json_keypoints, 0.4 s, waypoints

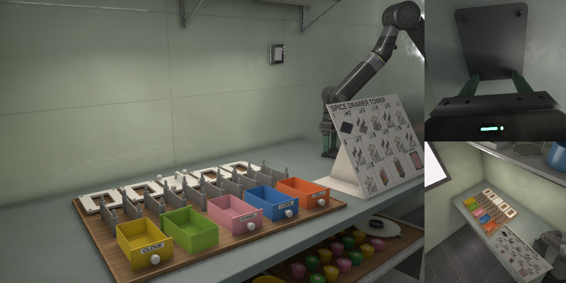R 461 -389 28, 0 0 -100, 98 20 0, 74. Base. Camera 1729 382 410, -61 -76 -24, -77 63 -3
{"arm": {"points": [461.5, -388.9, 147.7, 415.3, -398.4, 27.8, 507.2, -379.5, 27.6]}, "base": [0.0, 0.0, 0.000]}

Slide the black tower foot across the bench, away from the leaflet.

{"arm": {"points": [466.1, -389.7, 147.7, 411.0, -395.2, 27.8, 520.6, -384.1, 27.5]}}
